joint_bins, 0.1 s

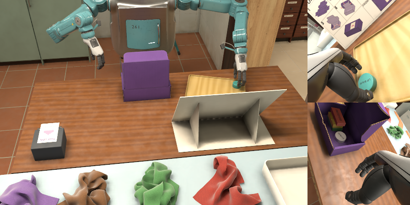R joints 69 50 -38 115 74 -101 17, 470 -243 987, -22 -14 -97, 80 54 -26, 50, tips 15 14 124, 22 79 125, 4 79 125. L joints 67 82 -66 99 68 -49 28, 524 477 884, 0 0 -100, -100 -7 0, 57, tips 15 -11 124, 21 -83 126, 4 -83 125. Torso joints 248. Base. Camera 1879 -30 1866, -77 4 -63, 5 100 0

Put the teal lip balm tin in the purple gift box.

128 128 128 128 128 128 128 134 128 128 128 128 128 128 128 128 128 126 128 127 127 126 131 129 152 128 128 128 128 128 128 128 128 128 128 128 128 128
